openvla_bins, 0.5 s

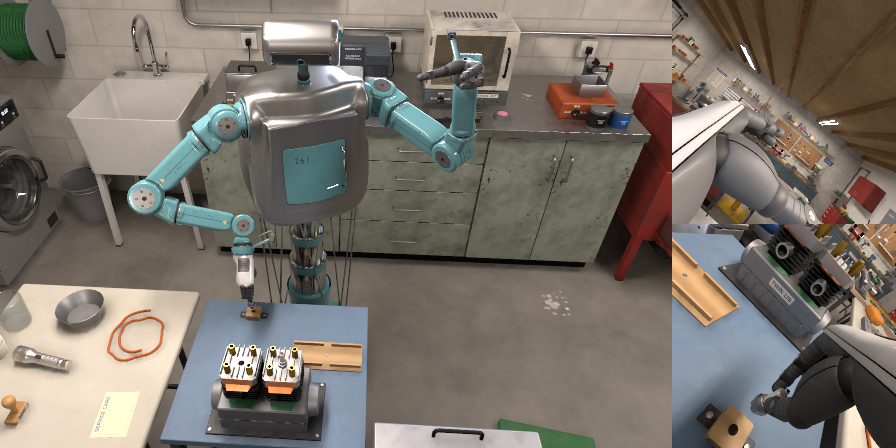R -260 222 1562, 1 78 62, 1 62 -78, 1, tips 15 35 124, 16 57 126, 7 44 64. L 221 -300 1060, -80 33 -50, -59 -27 76, 96, tips 15 12 123, 21 -106 124, 4 -106 125. Base. Camera 2015, 0 -78 -62

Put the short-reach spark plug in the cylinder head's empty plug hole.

132 125 56 128 182 171 0 129 133 126 129 122 125 128 128 128 128 128 128 128 128 128 255 128 128 128 128 128 128 128 128 128 128 128 128
